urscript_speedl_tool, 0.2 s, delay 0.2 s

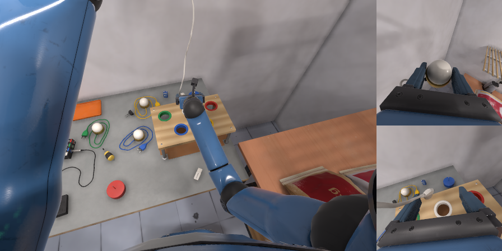R 4 634 611, -7 55 83, 100 -1 9, 94. L 42 -104 601, 64 34 69, 73 0 -68, 61. Base. Head -8 55. Camera 1733, 0 82 57, 100 0 0

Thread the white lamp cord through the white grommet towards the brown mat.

speedl(in_tool([0.000, 0.000, 0.000, 0.00, 0.00, 0.00]), a=5) # right
rq_move(0) # right
speedl(in_tool([0.000, 0.000, 0.000, 0.00, 0.00, 0.00]), a=5) # left
rq_move(116) # left
set_base([0.000, 0.000, 0.00])
set_head([0.00, 0.00])
